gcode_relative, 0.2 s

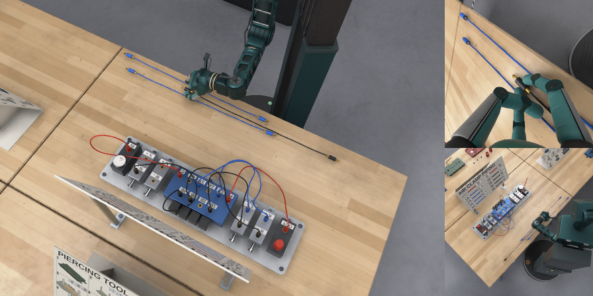R 342 113 20, 53 -31 -79, -68 40 -62, 26, tips 0 30 107, 15 8 153, -15 9 153. Base. Camera 272 968 1233, -4 -44 -90, -100 4 2

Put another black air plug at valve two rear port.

G91 G1 X0.0 Y0.0 Z0.0 A0.0 B0.0 C0.0 S7.4
M100 (index) -5.1 -3.1 -4.7
M100 (middle) 4.0 -2.6 -4.4
